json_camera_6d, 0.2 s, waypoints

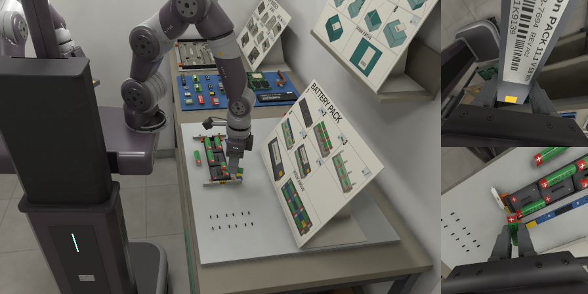R 38 59 1080, -8 79 61, 11 -60 79, 17. L -556 -271 1455, 28 84 47, 41 -54 73, 59. Base. Camera 781, 4 -79 -61
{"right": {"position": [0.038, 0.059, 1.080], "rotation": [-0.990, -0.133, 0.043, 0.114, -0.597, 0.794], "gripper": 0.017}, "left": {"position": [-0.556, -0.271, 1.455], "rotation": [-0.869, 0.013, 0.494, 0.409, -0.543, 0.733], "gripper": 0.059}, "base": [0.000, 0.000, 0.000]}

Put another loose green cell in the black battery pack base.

{"right": {"position": [0.027, 0.054, 1.085], "rotation": [-0.967, 0.078, -0.243, -0.240, -0.597, 0.765], "gripper": 0.012}, "left": {"position": [-0.556, -0.271, 1.455], "rotation": [-0.869, 0.013, 0.494, 0.409, -0.543, 0.733], "gripper": 0.049}, "base": [0.000, 0.000, 0.000]}
